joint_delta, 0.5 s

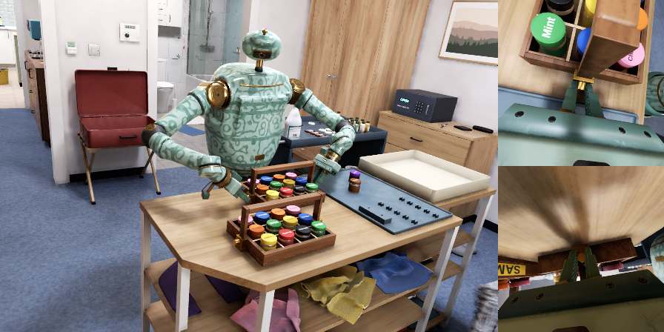R joints 19 64 -20 100 133 -83 -52, 428 -303 29, 9 74 -67, -99 11 -1, 15. L joints 66 33 -70 100 106 -80 -15, 464 32 31, -6 -55 -83, -99 11 0, 15. Torso joints 296. Base. Camera 1375 -1127 617, -71 62 -35, 63 77 10

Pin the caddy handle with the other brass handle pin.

R495509508501514499494511 L506505503504513496501510 B500500500
